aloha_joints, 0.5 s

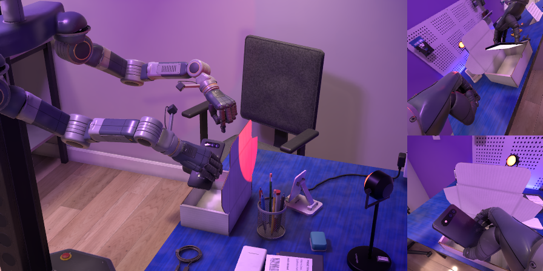R joints -48 53 61 74 -8 -70 -3, 622 38 899, -1 57 -82, 100 1 0, 70, tips 16 6 125, 21 90 125, 4 91 125, -12 90 122, -28 88 109. L joints 65 58 -72 79 86 -52 -38, 595 288 906, 25 -18 -95, -77 55 -31, 0, tips 21 -44 80, 17 -48 124, 6 -43 74, -10 -40 66, -22 -39 59. Torso joints 552. Base. Camera 1160 -1299 1722, -33 83 -45, 93 36 -2
[1.133, 1.014, -1.251, 1.381, 1.494, -0.911, -0.662, 0.00, 0.021, -0.044, 0.080, 0.017, -0.048, 0.124, 0.006, -0.043, 0.074, -0.010, -0.040, 0.066, -0.022, -0.039, 0.059, -0.830, 0.928, 1.057, 1.287, -0.137, -1.216, -0.048, 0.73, 0.016, 0.006, 0.125, 0.021, 0.090, 0.125, 0.004, 0.091, 0.125, -0.012, 0.090, 0.122, -0.028, 0.088, 0.109, 0.552, 0.000, 0.000, 0.000]

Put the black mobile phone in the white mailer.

[1.135, 1.016, -1.253, 1.386, 1.487, -0.910, -0.655, 0.00, 0.021, -0.044, 0.080, 0.017, -0.048, 0.125, 0.006, -0.043, 0.074, -0.010, -0.040, 0.067, -0.022, -0.039, 0.059, -0.794, 0.976, 0.874, 1.111, -0.502, -1.147, 0.055, 0.58, 0.017, 0.040, 0.120, 0.021, 0.071, 0.124, 0.004, 0.082, 0.124, -0.012, 0.086, 0.122, -0.028, 0.089, 0.109, 0.552, 0.000, 0.000, 0.000]
